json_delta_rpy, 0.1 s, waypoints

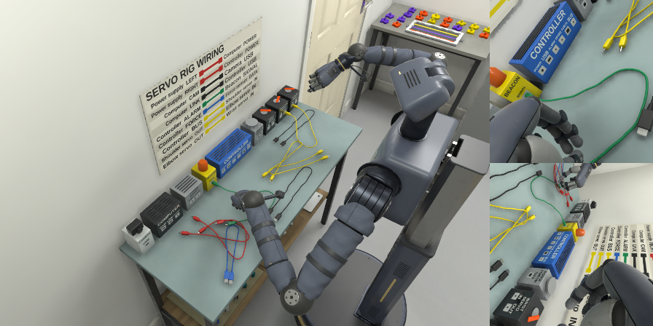R 498 -300 272, 66 -3 -75, 2 100 -2, 9, tips 15 30 124, 15 64 126, 6 43 74, -10 40 66, -21 38 59. L 448 253 57, -1 0 -100, -80 60 1, 2, tips 16 -42 121, 23 -58 124, 6 -58 124, -10 -40 63, -21 -39 57. Base. Camera -2 913 1172, 39 -56 -73, -82 -57 0

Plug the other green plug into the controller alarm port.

{"right": {"position": {"x": 0.9, "y": -0.2, "z": 0.2}, "thumb": {"thumb_x": -0.9, "thumb_y": -0.3, "thumb_z": 0.1}, "index": {"index_x": -0.2, "index_y": -0.3, "index_z": 0.0}, "middle": {"middle_x": -0.1, "middle_y": 0.2, "middle_z": 0.0}, "ring": {"ring_x": -0.1, "ring_y": -0.1, "ring_z": 0.0}, "little": {"little_x": 0.6, "little_y": 0.0, "little_z": -1.0}}, "left": {"position": {"x": -1.1, "y": 0.2, "z": -31.7}, "rotation": {"roll": 0.0, "pitch": 0.2, "yaw": 0.2}, "grip": 0.16, "thumb": {"thumb_x": -1.6, "thumb_y": 10.1, "thumb_z": 2.8}, "index": {"index_x": 0.4, "index_y": -3.9, "index_z": 1.7}, "middle": {"middle_x": 0.1, "middle_y": -3.2, "middle_z": 2.0}, "ring": {"ring_x": 0.0, "ring_y": 0.1, "ring_z": 1.8}, "little": {"little_x": 0.6, "little_y": 0.0, "little_z": 2.3}}, "base": {"forward": 0.2, "left": 0.0, "turn_left": -0.1}}
